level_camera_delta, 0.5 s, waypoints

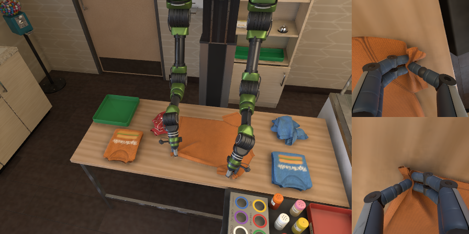R -74 1175 811, -1 100 1, -16 -2 99, 0, tips 0 -6 137, 12 10 141, -12 11 141. L 241 1175 657, 1 100 2, -68 2 -74, 0, tips 0 5 137, 12 -11 142, -12 -10 142. Base. Camera 1190, -4 73 68, 100 6 0

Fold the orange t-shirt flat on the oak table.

R499500508500500500514t500489508i500505505m500506505 L505500506500500500514t500512508i500495504m500494504 B500500500
